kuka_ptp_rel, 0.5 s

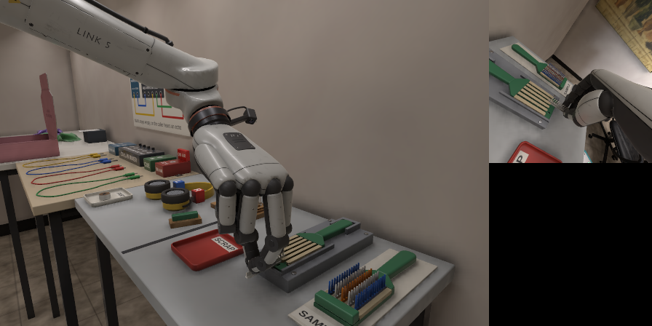R joints 19 9 105 -68 84 76, 489 -307 57, -8 -5 -100, -23 -97 7, 0, tips 22 59 176, 33 76 178, 10 77 178, -14 60 80, -31 59 73. Torso joints 309. Camera 157 -544 285, 77 60 -22, 61 -79 -2

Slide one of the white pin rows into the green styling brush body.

PTP_REL {A1 -0.29, A2 4.98, A3 -6.13, A4 0.41, A5 -0.94, A6 1.42}
